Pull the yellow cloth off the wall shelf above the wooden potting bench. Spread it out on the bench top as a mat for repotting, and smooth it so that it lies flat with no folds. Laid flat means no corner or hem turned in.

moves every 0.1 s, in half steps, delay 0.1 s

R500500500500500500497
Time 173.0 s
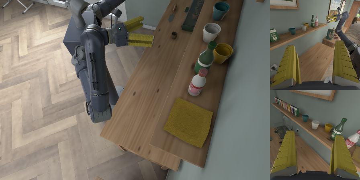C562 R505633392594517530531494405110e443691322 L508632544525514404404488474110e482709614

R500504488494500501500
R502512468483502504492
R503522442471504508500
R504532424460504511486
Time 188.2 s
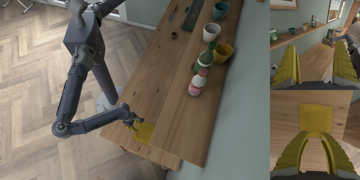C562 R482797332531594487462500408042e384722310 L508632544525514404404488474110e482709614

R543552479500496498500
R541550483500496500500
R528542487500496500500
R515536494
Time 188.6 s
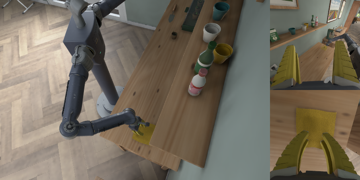C562 R490807328532594488465500406042e395720309 L508632544525514404404488474110e482709614

R504532497
R500528498
R500516500
hold
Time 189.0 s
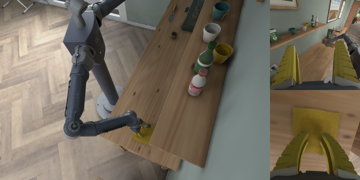C562 R492814328532594488465500406042e400719309 L508632544525514404404488474110e482709614

hold
R500500500
R500500500500498500518
R500504500
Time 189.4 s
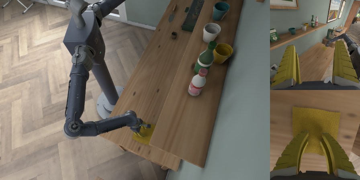C562 R492814328532594488465500406042e400719309 L508632544525514404404488474110e482709614

R498506500500500500538
R498506502
R498504502500500500540
R498506502500500500540
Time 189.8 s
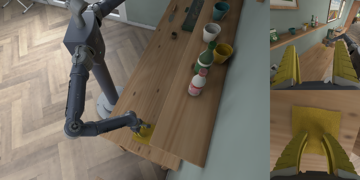C562 R491815328532594488466500406055e400719309 L508632544525514404404488474110e482709614

R496506499500500500539
hold
hold
hold
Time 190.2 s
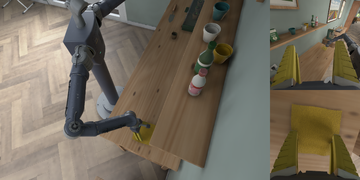C562 R491815328532594488466500406100e400720309 L508632544525514404404488474110e482709614

hold
R500476500
R498448502500500500503
R487420506
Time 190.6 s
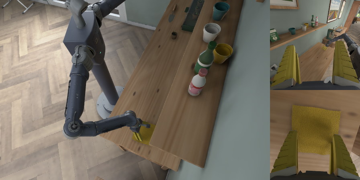C562 R491812328532594488466500406101e399720309 L508632544525514404404488474110e482709614

R474406511500500500507
R466398512
R462402513500500500509
R468422512
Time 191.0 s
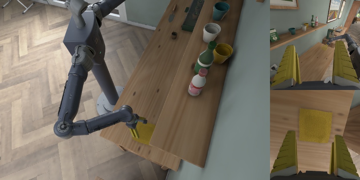C562 R485793330533594488466500406109e388720309 L508632544525514404404488474110e482709614

R477444509
R487470504
hold
hold
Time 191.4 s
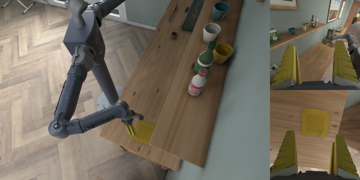C562 R481783332533594488466500406110e381721310 L508632544525514404404488474110e482709614

hold
hold
hold
hold
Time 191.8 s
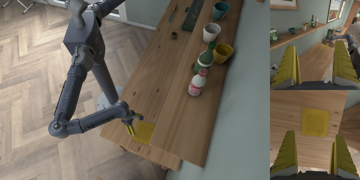C562 R481783332532594488466500406110e381721310 L508632544525514404404488474110e482709614

hold
hold
hold
hold
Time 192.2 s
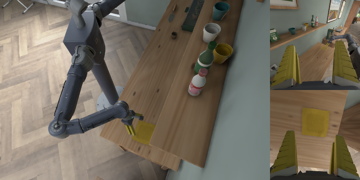C562 R481783332532594488466500406110e381720310 L508632544525514404404488474110e482709614

hold
hold
hold
hold
